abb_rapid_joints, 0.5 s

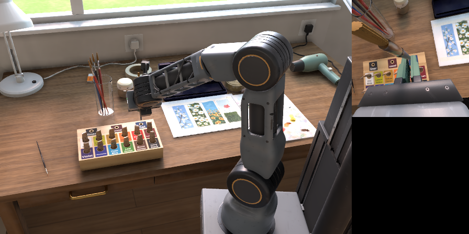R joints 31 1 127 -61 32 91, 376 -294 144, 19 -67 -72, -96 -28 0, 6. Torso joints 331. Base. Camera 256 614 794, 1 -79 -61, -100 -3 3
MoveAbsJ [31.0,0.5,127.4,-61.4,32.5,90.6], vmax, fine, tool0;
g_MoveTo 6.4;
Set_torso [331.1];
Set_base [0.0,0.0,0.0];

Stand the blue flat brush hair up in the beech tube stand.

MoveAbsJ [31.1,3.1,129.0,-69.7,30.8,99.7], vmax, fine, tool0;
g_MoveTo 0.3;
